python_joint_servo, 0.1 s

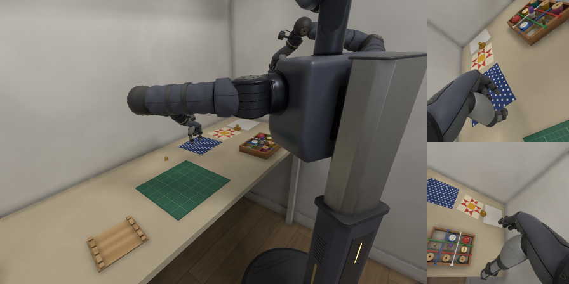R joints 112 50 -80 119 -96 88 -121, 478 -149 401, 0 0 -100, 98 19 0, 96, tips 15 -12 123, 21 106 124, 4 106 125, -13 107 122, -28 104 102. L joints 89 60 -110 89 119 -39 -48, 555 283 97, 0 -1 -100, -52 85 0, 19, tips 15 -23 124, 15 -71 125, 7 -43 74, -10 -41 66, -21 -39 59. Torso joints 714. Base. Camera -426 489 542, 87 -27 -42, -32 -95 -6
right.servo_j([1.959, 0.866, -1.396, 2.075, -1.677, 1.529, -2.106])
right.gripper.move(0.096)
right.move_thumb(0.015, -0.012, 0.123)
right.move_index(0.021, 0.106, 0.124)
right.move_middle(0.004, 0.106, 0.125)
right.move_ring(-0.013, 0.107, 0.122)
right.move_little(-0.028, 0.104, 0.102)
left.servo_j([1.554, 1.051, -1.927, 1.549, 2.073, -0.682, -0.833])
left.gripper.move(0.019)
left.move_thumb(0.015, -0.023, 0.124)
left.move_index(0.015, -0.071, 0.125)
left.move_middle(0.007, -0.043, 0.074)
left.move_ring(-0.010, -0.041, 0.066)
left.move_little(-0.021, -0.039, 0.059)
torso.move(0.714)
base.move(0.000, 0.000, 0.000)

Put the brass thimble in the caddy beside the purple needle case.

right.servo_j([1.959, 0.865, -1.396, 2.073, -1.678, 1.530, -2.107])
left.servo_j([1.502, 1.098, -1.854, 1.421, 2.145, -0.772, -0.967])
left.move_thumb(0.015, -0.022, 0.124)
left.move_index(0.015, -0.070, 0.125)
left.move_middle(0.006, -0.044, 0.074)
left.move_little(-0.022, -0.040, 0.059)
